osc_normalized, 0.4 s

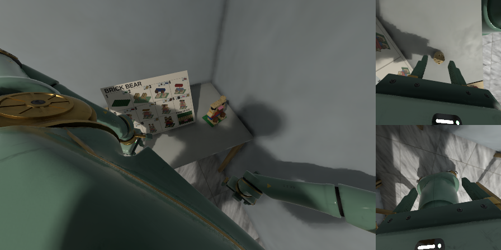R 322 -69 709, 0 0 -100, 0 -100 0, 110. L 153 397 815, 0 0 -100, -89 -46 0, 51. Base. Head 40 54. Camera 112 47 1390, 44 37 -81, 64 -77 0

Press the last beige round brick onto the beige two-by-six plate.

[0.000, 0.000, 0.000, 0.000, 0.000, 0.000, -1.00, -0.012, 0.004, -0.012, 0.000, 0.000, 0.000, 0.07, 0.000, 0.000, 0.000, 0.000, 0.000]
